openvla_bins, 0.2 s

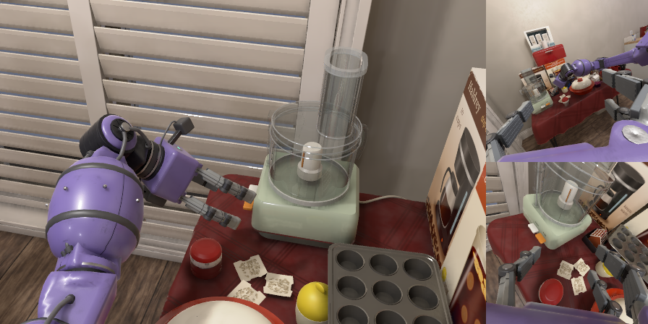R -31 63 872, 71 38 59, 48 34 -81, 100. L -522 -194 867, 83 41 -39, -56 55 -62, 128. Camera 1473, 3 -80 -59

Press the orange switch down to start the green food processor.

133 132 156 107 132 140 199 128 128 128 128 128 128 255
